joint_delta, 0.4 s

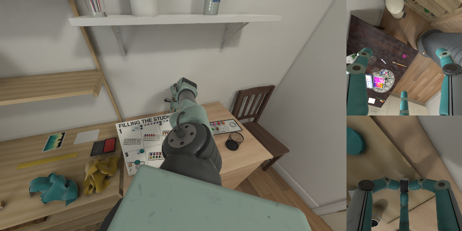R joints 62 78 -128 33 -48 63 -131, 224 -799 28, 2 -2 -100, -63 -78 1, 19, tips 0 -18 133, 15 10 132, -14 8 131. L joints -11 141 10 101 -68 92 -103, 398 389 466, 0 0 -100, 0 -100 0, 142, tips 0 82 147, 71 -41 147, -71 -41 147. Torso joints 441. Base. Head -74 42. Camera 47 -83 683, 20 -71 -67, -96 -27 0

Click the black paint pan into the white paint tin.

R556524489537443503527485t500507496i493492494m505496497 L499500500500500500500500 B500500500
